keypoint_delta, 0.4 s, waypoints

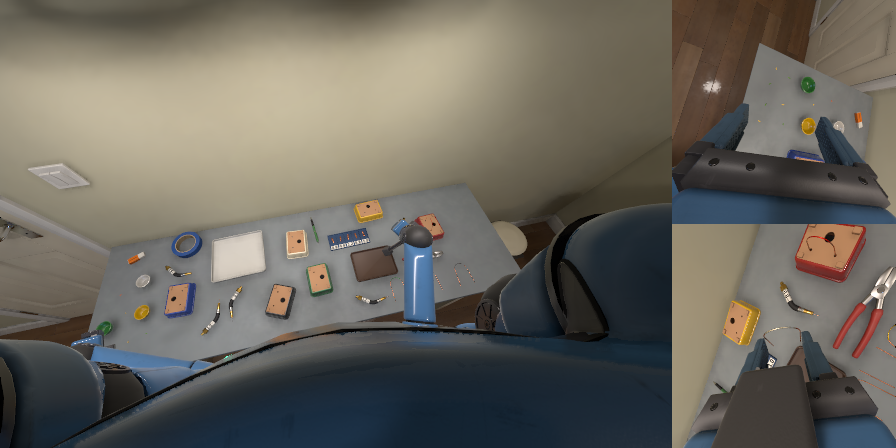R 245 771 413, 8 83 55, 74 32 -59, 49. L -655 736 10, -57 82 9, -27 -29 92, 94. Base. Head -11 60. Camera 910, 0 87 50, 100 0 0

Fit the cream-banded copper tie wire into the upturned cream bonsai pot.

R425502502451511468475489533 L500500500 B500500500 E500499
